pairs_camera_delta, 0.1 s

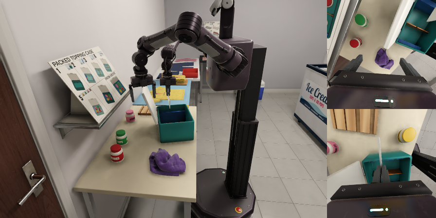R 34 -109 1402, 5 90 43, 100 -7 3, 3. L -108 -62 1067, 5 90 43, 94 -19 29, 110. Base. Camera 736, -5 -90 -43

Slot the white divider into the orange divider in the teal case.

R: position x=+15 y=+26 z=-42 rotation rx=-0.3 ry=-0.3 rz=-0.4 grip=-3 | L: position x=+0 y=+0 z=+0 | base forward=+0 left=+0 turn_left=+0.0
